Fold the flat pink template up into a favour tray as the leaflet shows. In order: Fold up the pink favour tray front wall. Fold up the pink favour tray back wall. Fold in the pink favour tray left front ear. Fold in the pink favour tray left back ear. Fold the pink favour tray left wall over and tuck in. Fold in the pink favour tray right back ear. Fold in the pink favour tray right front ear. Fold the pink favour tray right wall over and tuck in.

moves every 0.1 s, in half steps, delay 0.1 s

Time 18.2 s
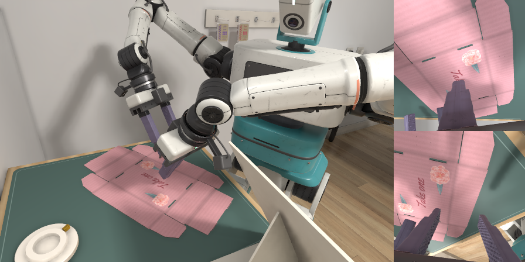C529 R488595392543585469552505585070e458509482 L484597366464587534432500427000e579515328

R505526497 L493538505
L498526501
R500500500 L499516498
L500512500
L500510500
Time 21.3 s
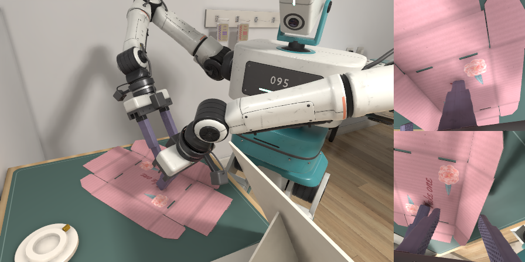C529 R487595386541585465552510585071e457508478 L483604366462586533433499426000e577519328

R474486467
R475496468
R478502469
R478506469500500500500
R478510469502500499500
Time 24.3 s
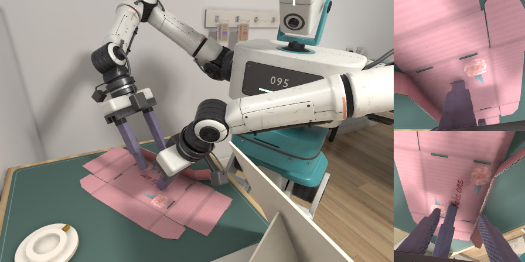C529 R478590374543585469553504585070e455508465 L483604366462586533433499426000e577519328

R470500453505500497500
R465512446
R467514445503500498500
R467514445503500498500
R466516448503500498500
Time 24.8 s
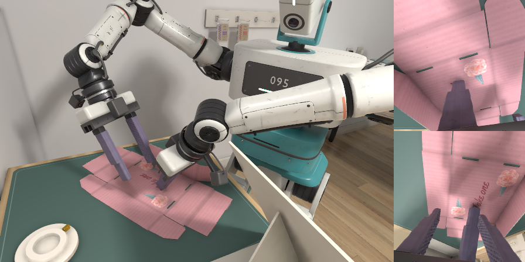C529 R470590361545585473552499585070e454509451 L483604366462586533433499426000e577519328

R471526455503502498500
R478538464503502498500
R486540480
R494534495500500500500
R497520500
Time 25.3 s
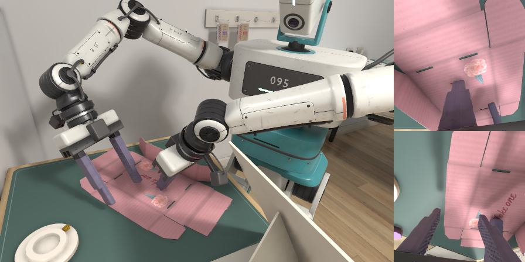C529 R465598352547585475553495585070e454516436 L483604366462586533433499426000e577519328

hold
hold
hold
R498518501
R498532501
R500528503
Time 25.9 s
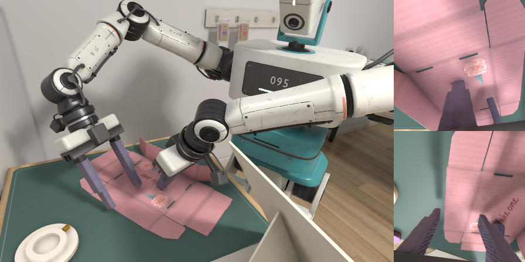C529 R465601352547585475553496585070e453518436 L483604366462586533433499426000e577519328

R502516503
R507510507
R511508512
R511502512
R506496505
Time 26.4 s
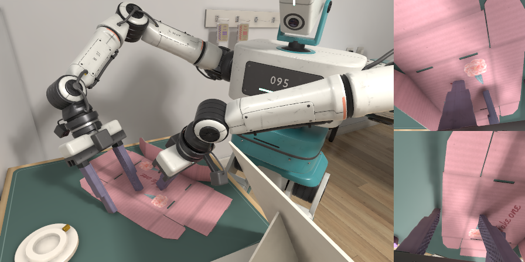C529 R465604353546585474553497585071e453518437 L483604366462586533433499426000e577519328

R502496499
R497502495
R497508495
R499512498
R505510504
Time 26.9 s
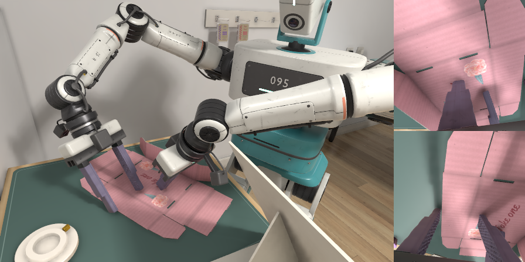C529 R465604353547585475553496585070e453519436 L483604366462586533433499426000e577519328

R511508509
R511500509
R510494508
R509486506505498497500
R509482509507498495500
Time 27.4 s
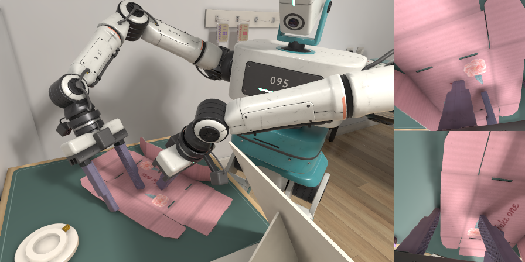C529 R466603353546585474554497584071e453517438 L483604367462586533433499426000e577519328

R511478512505498494500
R512474514505498494500
R514474517508498494500
R517476520508498494500e498498511
R518478526510498493500
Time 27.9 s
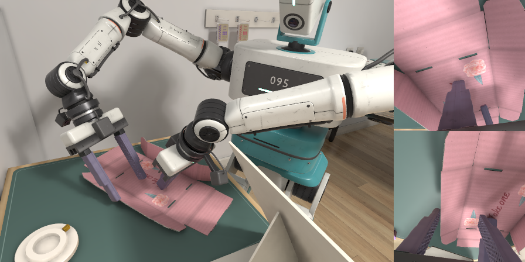C529 R467596355548585477553493584071e454514439 L483604367462586533433499426000e577519328

R519482531509498491500
R518492533
R517498535502498499500
R517502532
R518506529500500500500
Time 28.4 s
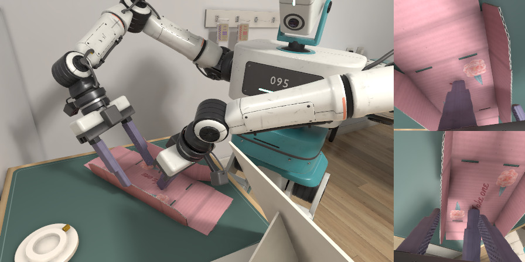C529 R472592363550584481552488584070e453513445 L483604367462586533433499426000e577519328

R516512530500500500500
R516516530
R513520525500500500500
R510518518
R505512511
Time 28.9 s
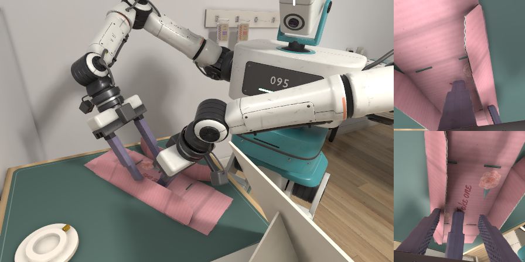C529 R476595371550584480553489584070e453512454 L483604367462586533433499426000e577519328

hold
hold
hold
hold
hold
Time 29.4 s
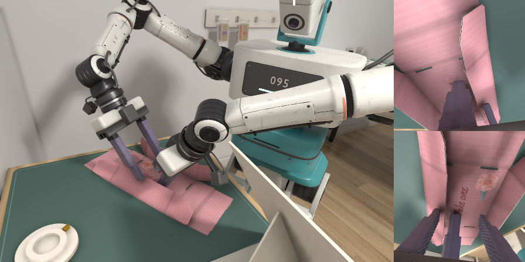C529 R477596372549584479553490584070e453512455 L483604367462586533433499426000e577519328

hold
hold
hold
hold
R499502498500500500500
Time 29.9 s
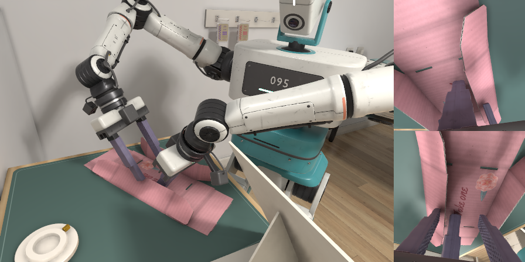C529 R477596372549584479553490584070e453512455 L483604367462586533433499426000e577519328

R486492480497500502500
R470484460493500505500
R451496458493502505500
R443516471492502503460
R441530482492500503460
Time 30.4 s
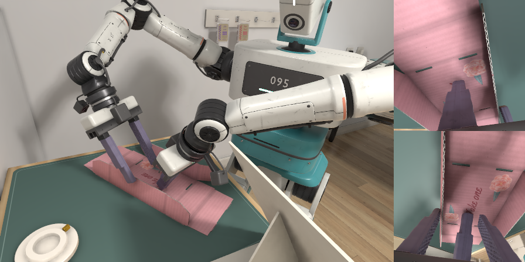C529 R471594366547585476554495584070e452512451 L483604367462586533433499426000e577519328

R445536487493500505460
R464532491
R485526493498500501460 L501514502
R497514495500500500460 L501504502
R499506498500500500474 L504486499
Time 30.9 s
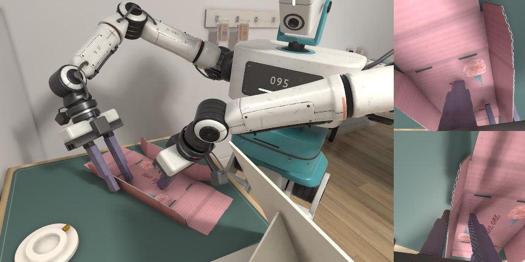C529 R460602362545585472553500585026e450519448 L483604367462586533433499426000e577519328

L519458489498504497500
L537432479495510493500e535460498
L550428480491514491500
L556434493490516490500
R500504500 L562458523489518488500
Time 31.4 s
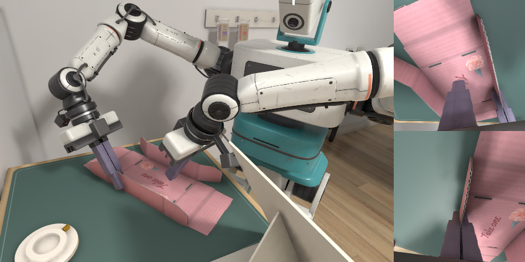C529 R460603362545585472553500585001e450519448 L490592363468589532428499430000e583512328

R500506500 L564484550489520488500
L560504565488520489500
L552512568489518488500e491466533
L543512558490514490500
L530510540494510492500
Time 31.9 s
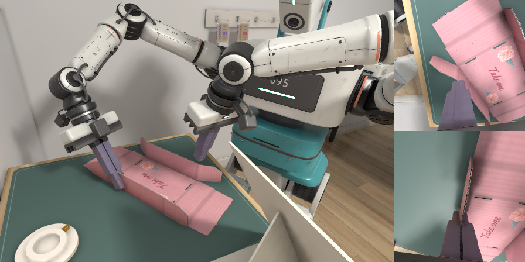C529 R460603362545585472553500585001e450519448 L507587376483595526417500444000e586502334

L517506520
L505502507
hold
hold
L498520501
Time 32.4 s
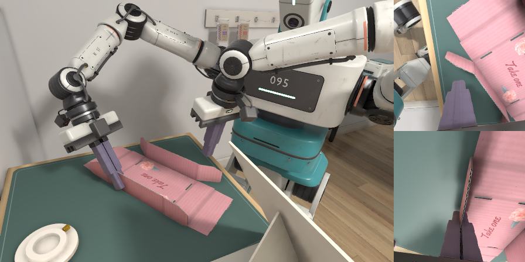C529 R460603362545585472553500585001e450519448 L511589382487596524415502447000e585500336

L498540501
L500540500
L504530495498502501500
L520524476494510499500
L531520454490518500500
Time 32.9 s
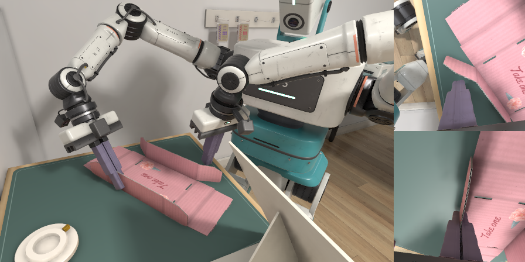C529 R460603362545585472553500585001e450519448 L511596382487596524415502448000e582502335

L506520435488520501500e507512485
L470520426487522499500e481524494
L444518441488522496500
L435516463489520498500
L430516490487520502500
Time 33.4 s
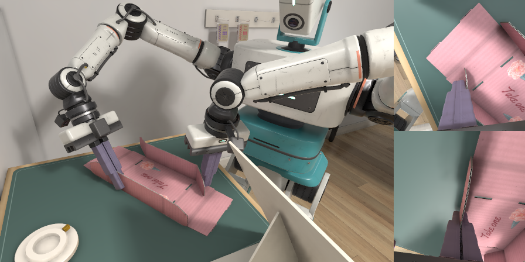C529 R459603362545585471554501584001e450519448 L509601366493598516406499466000e580508333

L435518516486520500500
L450510537486522500500
L466506546488520501500
L480502538493512500500
L491500526
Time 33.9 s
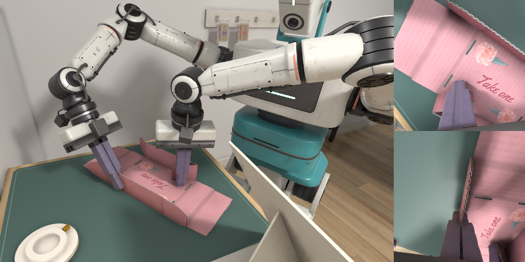C529 R460603362545585471553501584001e450519448 L494605371496600506401497485000e564513343

L498500514
hold
hold
L502500496
L512500472e517492486
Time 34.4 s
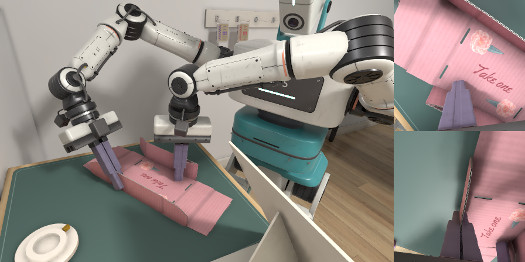C529 R460603362545585471553501585001e450519448 L493605375496600505401496487000e562513346

L527496447
L551478450498500504500
L566454469493502507500
L543426482489506512500
L506412481486506515500
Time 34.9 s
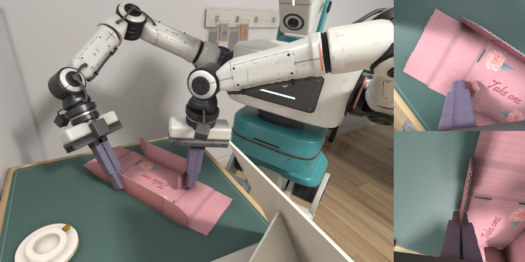C529 R460603362545585471553500585001e450519448 L503599365492600503401492488000e574506339

L475434457484506516500e530466511
L451468427483506517500e511490502
L440488410485506518500e500508490
L440500410485508518500
L447520417483508517500
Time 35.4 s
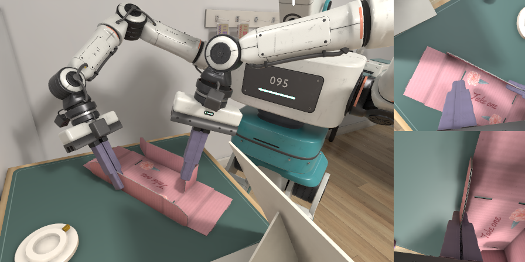C529 R460603362545585471553500585001e450519448 L496585350476597490403475496000e582499338

L455538432483506517500
L473548461488504514500
L494550487494504509500
L525540504497506502500
L548528513497510500500
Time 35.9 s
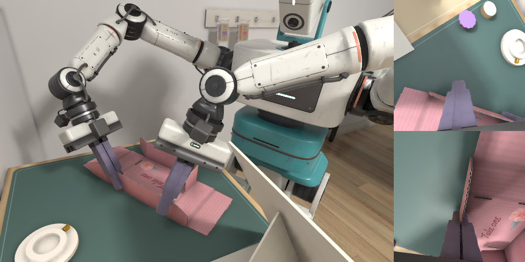C529 R460603362545585471553500585001e450519448 L487595336463591481407463505000e580505335

L545518532496514501500e522476507
L528518551497514500500e504476519
L507518559496512498500e483488524
L490516556496512498500e472498522
L473510553499514498500e466506521
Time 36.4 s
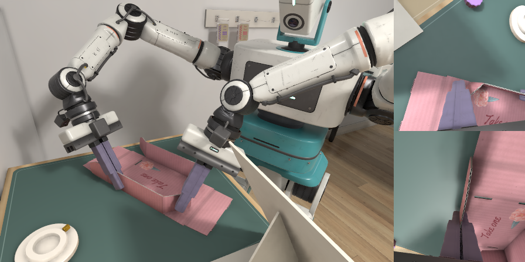C529 R460603362545585471553500585001e450519448 L495600346461590481408464517000e582500338

L462504544499514498500e464512518
L455502529497514500500
L453500516497514500500
L454500500497512500500
L460500491496514501500
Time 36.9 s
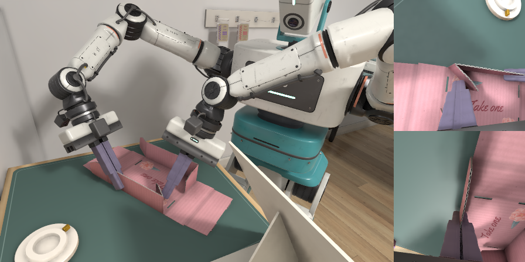C529 R460603362545585471553500585001e450519448 L485602356460590484411466530000e573504342

L475500493494520499500
L498500497494524499500
L533494499496520501500
L569490498496514498540
L582486477495510486540
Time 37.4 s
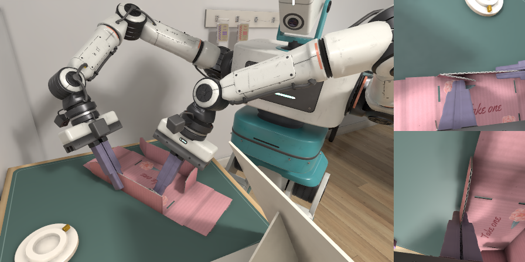C529 R460603362545585471554500584001e450519448 L483601355458590487417468546000e574507339

L581490456494506475540e544488476
R503500500 L585498461495504469540e535492483
R503496500 L589506477497504468540e528492491
L578506489496502473523
L557506494496502481500
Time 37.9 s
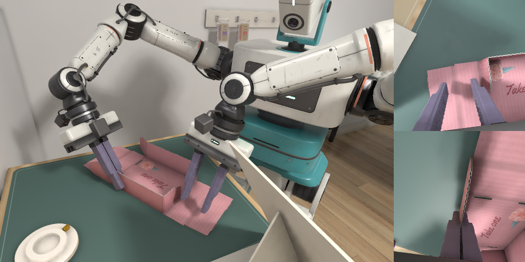C529 R460603362545585472553500585001e450519448 L506600347477596486416487553050e586502333

L530504498
hold
hold
hold
L500516500502500503500
